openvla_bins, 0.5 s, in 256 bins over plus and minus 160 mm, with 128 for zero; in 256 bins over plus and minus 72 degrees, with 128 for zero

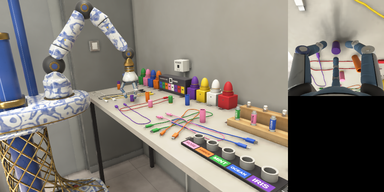R -74 -3 1262, 8 96 25, 100 -7 -3, 56, tips 0 -36 147, 31 18 146, -31 18 147. Base. Camera 360, -7 -96 -26

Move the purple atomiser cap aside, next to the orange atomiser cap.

129 133 129 128 128 128 64 128 141 128 120 123 128 137 123 128 128 128 128
